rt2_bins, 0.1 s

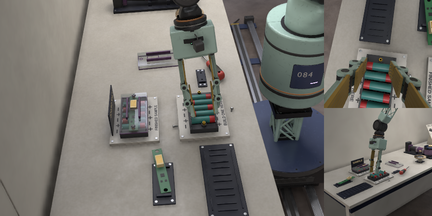R 503 -451 88, 33 11 -94, 1 -99 -11, 54. Camera 1418 -556 933, -74 -1 -68, 4 100 -6

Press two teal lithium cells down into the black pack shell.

0 127 128 128 126 140 129 178
